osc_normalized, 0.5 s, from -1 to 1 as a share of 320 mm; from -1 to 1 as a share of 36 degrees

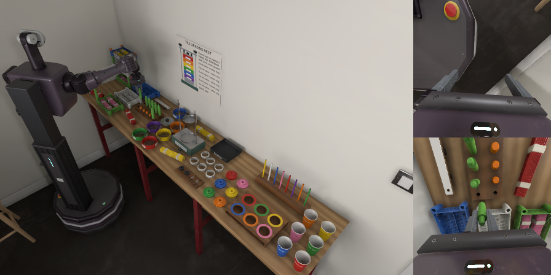R 553 -337 915, 1 -1 -100, -81 58 -1, 19. L 74 293 394, 0 0 -100, 0 100 0, 110. Base. Camera -1198 -1250 2101, 73 16 -66, 21 -98 0

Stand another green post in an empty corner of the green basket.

[0.053, 0.373, 0.055, 0.006, -0.004, -0.031, 1.00, 0.000, 0.000, 0.000, 0.000, 0.000, 0.000, -1.00, 0.000, 0.000, 0.000]
